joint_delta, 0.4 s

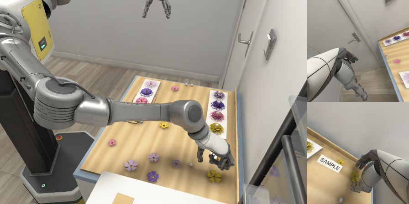R joints 59 66 -76 75 54 -46 65, 770 -530 75, 0 0 -100, 91 -42 0, 57, tips 13 14 134, 26 88 136, 7 88 136, -11 43 71. L joints 74 62 -53 123 63 -91 73, 643 189 336, 0 0 -100, -100 0 0, 104, tips 9 10 133, 25 -112 135, 6 -113 135, -11 -113 131. Torso joints 738. Base. Camera 524 -952 702, 8 77 -64, 100 -9 1

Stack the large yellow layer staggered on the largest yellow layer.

R490457498401520544450501t500500500i500500500m500500500r500500500 L500501500501501500500500 B500500500
